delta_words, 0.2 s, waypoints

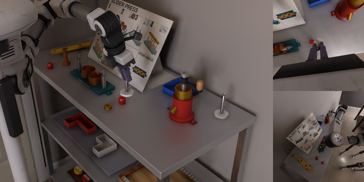R -38 608 1093, 25 95 18, 62 -1 -79, 11. Base. Camera 745, 0 52 85, 100 1 0

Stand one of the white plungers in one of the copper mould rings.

R left 29 up 24 away 40 ccw 3 close 11 B500500500
